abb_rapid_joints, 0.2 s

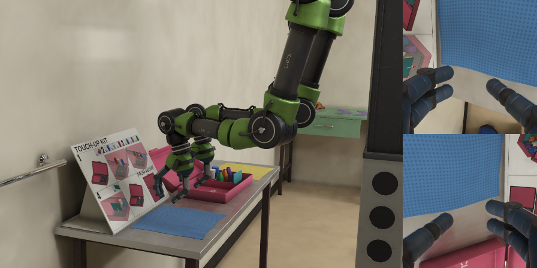R joints -17 8 85 6 -111 19, 512 -93 967, 37 0 -93, 93 0 37, 36, tips 0 -27 145, 12 26 147, -12 26 146. L joints -17 8 85 6 -110 19, 514 92 967, 37 0 -93, -93 0 -37, 36, tips 0 27 146, 12 -26 147, -12 -26 147. Torso joints 844. Base. Camera -101 1438 1418, 35 -92 -17, -93 -35 2
T_ROB_R: MoveAbsJ [-17.4,7.9,85.4,5.7,-110.7,18.7], vmax, fine, tool0;
T_ROB_R: g_MoveTo 35.8;
T_ROB_R: Set_thumb [0.0,-27.1,145.1];
T_ROB_R: Set_index [11.5,25.6,146.8];
T_ROB_R: Set_middle [-11.5,25.9,146.5];
T_ROB_L: MoveAbsJ [-17.3,7.9,85.3,5.6,-110.3,18.5], vmax, fine, tool0;
T_ROB_L: g_MoveTo 35.7;
T_ROB_L: Set_thumb [0.0,27.0,145.9];
T_ROB_L: Set_index [11.5,-26.0,146.7];
T_ROB_L: Set_middle [-11.5,-25.7,146.7];
Set_torso [844.3];
Set_base [0.0,0.0,0.0];

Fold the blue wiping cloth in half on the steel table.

T_ROB_R: MoveAbsJ [-16.9,10.1,80.6,6.5,-111.1,18.2], vmax, fine, tool0;
T_ROB_R: g_MoveTo 36.0;
T_ROB_R: Set_thumb [0.0,-27.3,145.1];
T_ROB_R: Set_index [11.5,26.0,146.1];
T_ROB_R: Set_middle [-11.5,26.0,146.4];
T_ROB_L: MoveAbsJ [-16.8,10.0,80.8,6.3,-111.0,18.1], vmax, fine, tool0;
T_ROB_L: Set_thumb [0.0,26.2,145.4];
T_ROB_L: Set_index [11.5,-26.2,146.6];
T_ROB_L: Set_middle [-11.5,-25.9,146.7];
